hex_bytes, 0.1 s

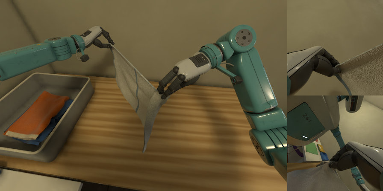R 61 254 255, -56 83 -4, -70 -50 -52, 0, tips 16 39 125, 22 51 126, 5 49 125. L -157 257 594, 51 66 55, -33 74 -58, 0, tips 15 -36 125, 22 -51 126, 5 -48 125. Base. Head 6 46. Camera 620, 0 72 70, 100 0 0

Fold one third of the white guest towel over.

8227CB85D800800800FFF8008008008008008008008008007F4852849800800800FFF800800800800800800800800800800800800800800
